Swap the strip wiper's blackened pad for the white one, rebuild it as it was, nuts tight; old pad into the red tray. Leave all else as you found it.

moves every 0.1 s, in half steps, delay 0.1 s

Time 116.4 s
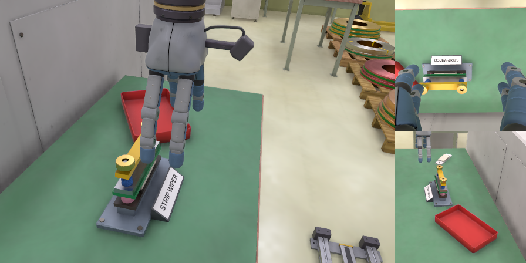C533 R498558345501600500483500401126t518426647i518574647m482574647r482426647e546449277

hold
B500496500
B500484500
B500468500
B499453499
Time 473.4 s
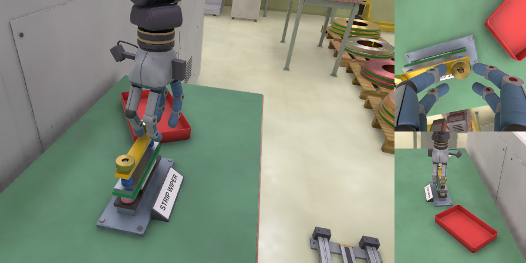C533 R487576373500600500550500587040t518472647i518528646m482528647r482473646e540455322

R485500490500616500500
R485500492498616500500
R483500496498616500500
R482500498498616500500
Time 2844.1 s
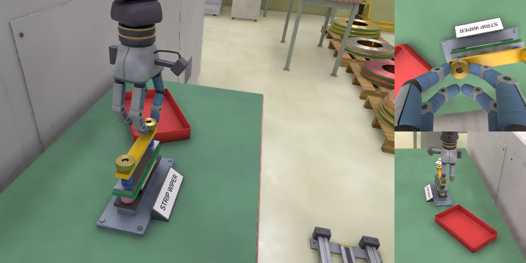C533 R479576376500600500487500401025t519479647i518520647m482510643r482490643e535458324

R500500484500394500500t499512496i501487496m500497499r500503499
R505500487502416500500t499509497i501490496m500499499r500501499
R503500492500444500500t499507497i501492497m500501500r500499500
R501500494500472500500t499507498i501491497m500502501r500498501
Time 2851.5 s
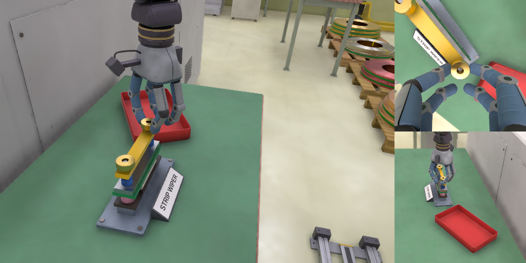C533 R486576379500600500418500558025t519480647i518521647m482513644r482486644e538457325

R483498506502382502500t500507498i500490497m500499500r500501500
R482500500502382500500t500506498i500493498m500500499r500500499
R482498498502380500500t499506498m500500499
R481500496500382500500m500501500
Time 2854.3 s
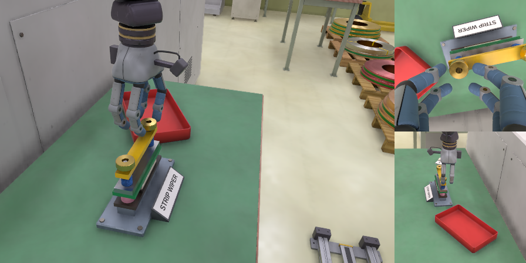C533 R480576378500600500446500416041t519471647i518528647m482525646r482475646e536458325

R512502513498610500500
R513500509498610500500
R517500506498610498500r500499500
R516500502500612498500
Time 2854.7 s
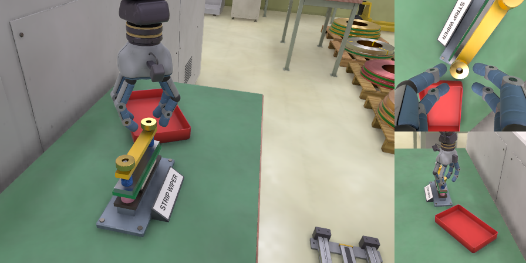C533 R482576380499600500405500468040t519472647i518528646m482527647r482473647e536458326

R518500500500612500500
R516500496500610500500
R515500494498610500500
R513500490498610500500
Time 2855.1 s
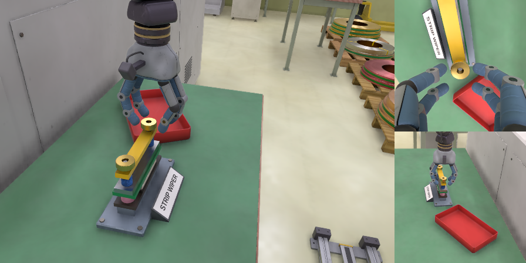C533 R486576379500600500415500552040t519472647i518528646m482527647r482472647e538457325

R513498488500610500500
R507500489500588500500
R503502494500546500500
hold
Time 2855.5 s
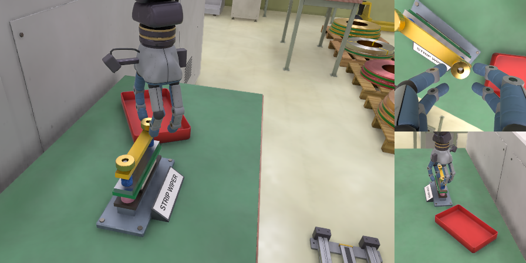C533 R487576378500600500458500591040t519472647i518528646m482527647r482472647e540456324

hold
R500500500500500500500
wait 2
Rt500505500i500497500m500496500r500504500
Rt500506500i500493500m500495500r500505500
Rt500506500i500495500m500495500r500505500
Rt500506500i500495500m500495500r500505500
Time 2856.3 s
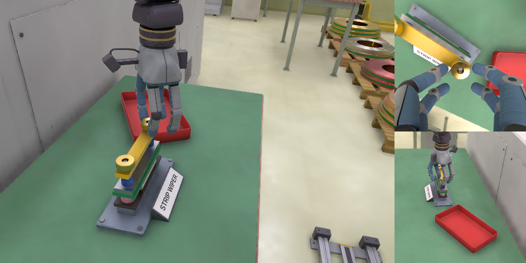C533 R487576378500600500458500591034t519475647i518526646m482525647r482475647e540456324

Rt500505500i500495500m500495500r500505500
Rt500503499i500497499m500497499r500503499
Rt500506497i500491497m500492497r500508497
Rt500511496i500485495m500487495r500513495
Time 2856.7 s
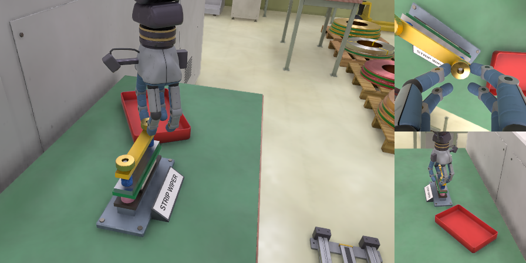C533 R487576378500600500458500591027t519479647i518522647m482519646r482480646e540456324

R500500502500494500500t500512495i500483494m500487495r500514495
R498498502500486500500t500513495i500483494m500490496
R496498504500470500500i500483494m500494498r500506498
R495498507500450500500t500513496m500497500
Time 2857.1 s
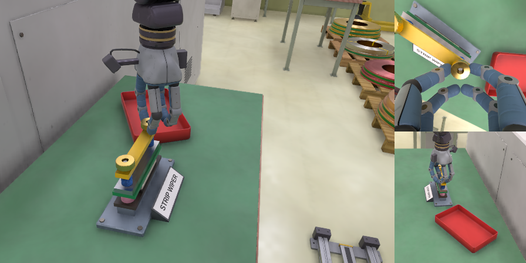C533 R487576378500600500454500589024t519480646i518521646m482507641r482493642e540456324

R493498509500426500500r500502500
R489498509500404500500
R487500508500392500500t499510496i500486495m500501500r500500501
R485500508502386502500t499508497i500489497m500503501r500497501
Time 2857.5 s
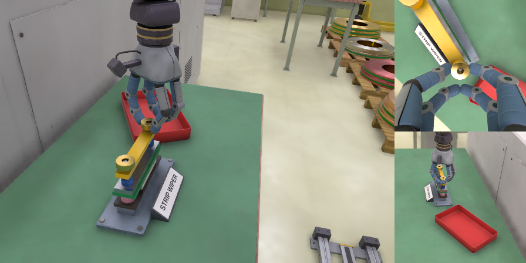C533 R485576379500600500413500550023t520481647i518520646m482506642r482493642e538457325

R485498508502386502500t498506498i500492498m500506502r500495502
R483498506502386500500t498505499i501495499m500506502r500493502
R482500500502386500500i501495499m500506502
R483500494500386500500i501494498m500503501r500497501
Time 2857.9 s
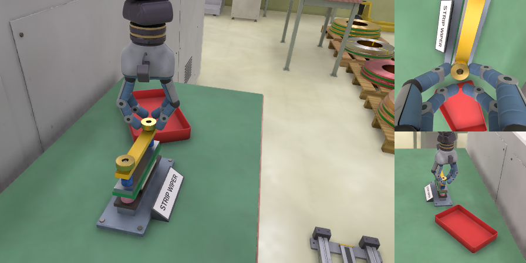C533 R482576380500600500404500473025t519479647i518521646m482512644r482488644e536458326

R487500489500386500500i501493498m500501500r500500499
R486500485500386500500t500509497i501491497m500497499r500503499
R490500485502386502500t500508497i501491497
R492500485502386502500t500509497i501491497
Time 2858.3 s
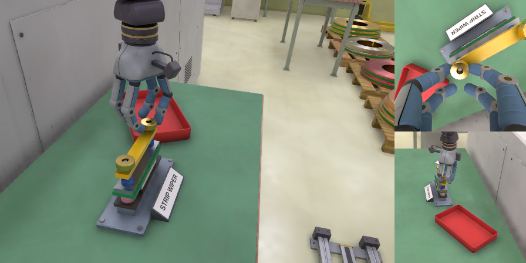C533 R480576378500600500452500412025t519479647i518520646m482513644r482487644e535458325

R496500482500386500500
R500500482500386500500t499508497i501492498
R500500484500396502500i501491498
R505500487500416500500i501493498m500501500r500498500
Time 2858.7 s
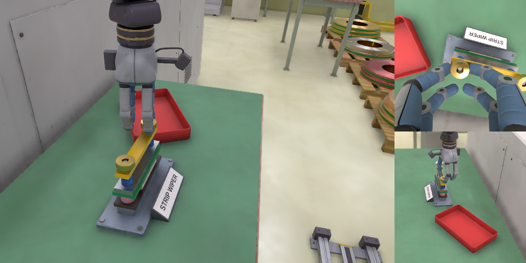C533 R479576375500600500528500404025t519480647i518520646m482511644r482489644e536457323

R503500492500446500500i501491497m500501500r500499500
R501500494500474500500t499509497i501489497m500499500r500501500
Ri501489496m500498499
Rt500512496i501486495m500495498r500505498
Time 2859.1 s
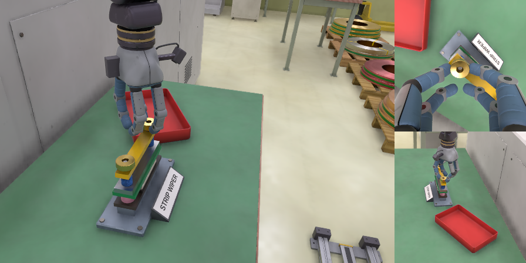C533 R480576373500600500558500419024t519480647i518520646m482511644r482489644e536457322

Ri501486495m500495498r500505498
R500500500500504500500t500506498i501493498m500499500r500502499
R500500500500510500500t499500500i500500501m500503501r500497501
R498500502500522500500t500499500i500501500
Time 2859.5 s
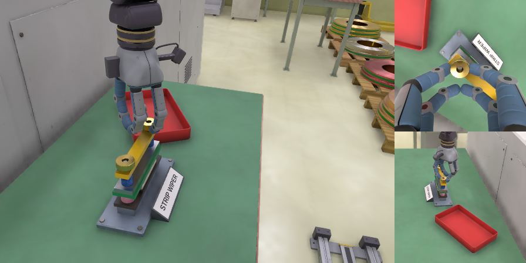C533 R479576373500600500557500418024t519480647i518520646m482508642r482492642e536457322

R498500504500536500500i500501500m500504501r500496501
R497500508500560500500t500499500i500501500m500503501r500497501
R498500514500588500500i500502500m500503501r500497501
R498500516498608500500t500496500i500505500m500506501r500494501
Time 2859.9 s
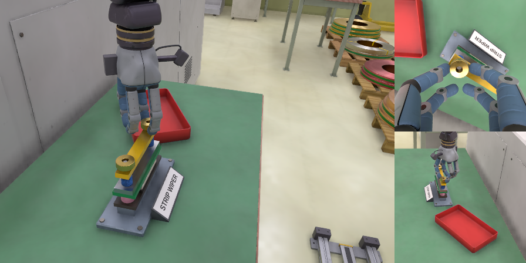C533 R479576374500600500528500404029t519477647i518522647m482512644r482488644e535457323

R502500518498614500500t500493499i500507500m500513502r500487502
R504500518498616500500t500495499m500513502r500487502
R508500515500616498500i500503500m500510502r500490502
R512500513500616498500m500506501r500494501
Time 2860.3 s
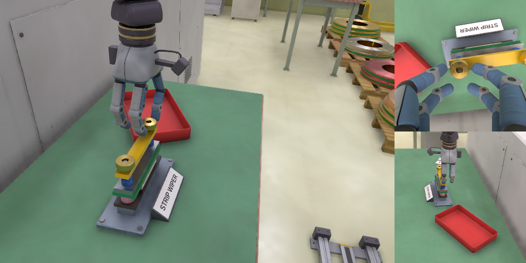C533 R479576378500600500451500413041t519471646i518528647m482523646r482477646e535458325

R514500513500616500500t500501500
R515500510498616500500
R517500504498616500500
R518502500500616500500
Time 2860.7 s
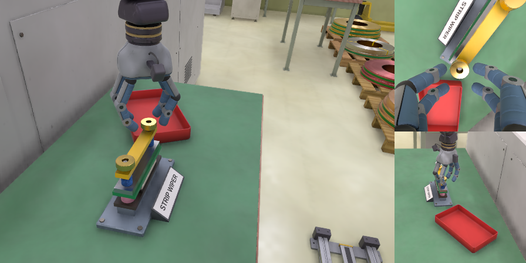C533 R482576380500600500403500476040t519472646i518528647m482527646r482473646e537458326

R518500498500616500500
R516500496498616500500
R515500492498616500500
R513500488500616500500
